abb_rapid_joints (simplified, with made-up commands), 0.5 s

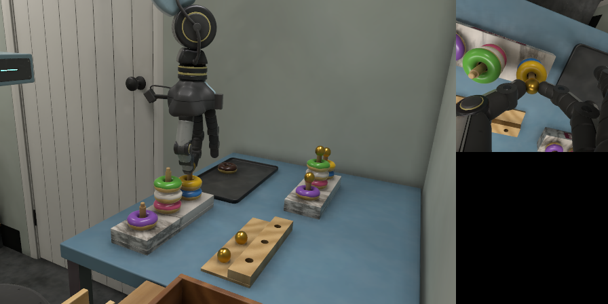R joints 12 46 25 104 -29 37 -66, 717 79 115, 0 1 -100, -9 100 1, 15, tips 0 -20 175, 30 96 176, 0 18 177, -30 96 176. Torso joints 595. Camera 1001 -639 367, -26 92 -28, 96 28 5
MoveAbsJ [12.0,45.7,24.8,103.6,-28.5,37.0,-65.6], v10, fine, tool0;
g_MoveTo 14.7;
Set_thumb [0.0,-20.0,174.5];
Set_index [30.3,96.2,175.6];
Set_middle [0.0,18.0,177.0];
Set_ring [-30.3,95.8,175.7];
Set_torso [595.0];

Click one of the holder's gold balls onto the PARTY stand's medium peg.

MoveAbsJ [11.6,46.9,24.2,103.4,-29.0,36.1,-65.2], v20, fine, tool0;
g_MoveTo 0.2;
Set_thumb [0.0,12.2,158.1];
Set_index [30.3,95.6,175.8];
Set_middle [0.0,-31.0,146.0];
Set_ring [-30.3,95.6,176.2];
